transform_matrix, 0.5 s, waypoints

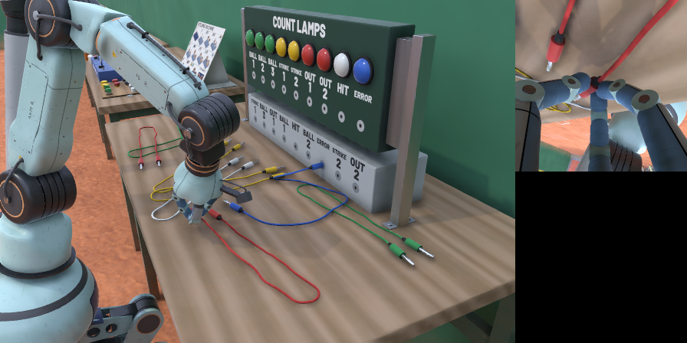R 272 -212 36, -8 43 -90, -96 -29 -5, 4, tips 0 -20 145, 1 2 145, -7 1 148. Base. Camera 113 -923 473, 35 83 -43, 91 -41 -3
matrix: 0.282 -0.956 -0.077 0.272 -0.858 -0.288 0.426 -0.212 -0.430 -0.054 -0.901 0.036; gripper: 0.004; thumb: 0.000 -0.020 0.145; index: 0.001 0.002 0.145; middle: -0.007 0.001 0.148
base: 0.000 0.000 0.000

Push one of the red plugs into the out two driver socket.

matrix: 0.716 -0.630 -0.299 0.301 -0.552 -0.774 0.309 -0.220 -0.426 -0.056 -0.903 0.099; gripper: 0.050; thumb: 0.000 0.015 0.121; index: -0.037 -0.021 0.096; middle: 0.037 -0.022 0.095
base: 0.000 0.000 -0.001
